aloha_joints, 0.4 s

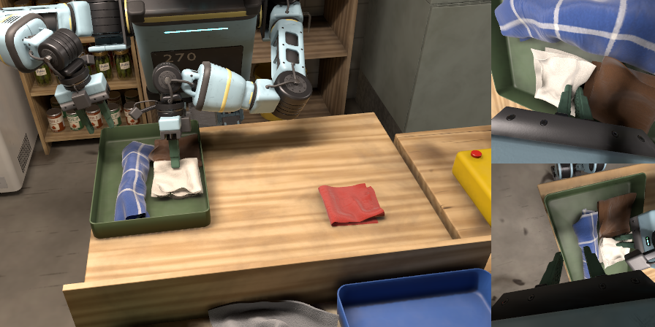R joints 143 66 -103 124 109 -81 56, 416 -256 132, 1 23 -97, 0 97 23, 40. L joints 100 -2 -75 97 49 -107 173, 469 -85 40, 35 0 -94, -93 7 -35, 8. Torso joints 370. Base. Camera 1494 -39 832, -78 10 -62, 14 99 -1
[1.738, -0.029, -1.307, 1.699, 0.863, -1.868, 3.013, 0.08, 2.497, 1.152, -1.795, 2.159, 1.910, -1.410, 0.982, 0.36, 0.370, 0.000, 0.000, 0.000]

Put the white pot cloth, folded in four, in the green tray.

[1.732, -0.028, -1.303, 1.704, 0.859, -1.874, 3.016, 0.21, 2.496, 1.152, -1.796, 2.159, 1.910, -1.409, 0.981, 0.36, 0.370, 0.000, 0.000, 0.000]
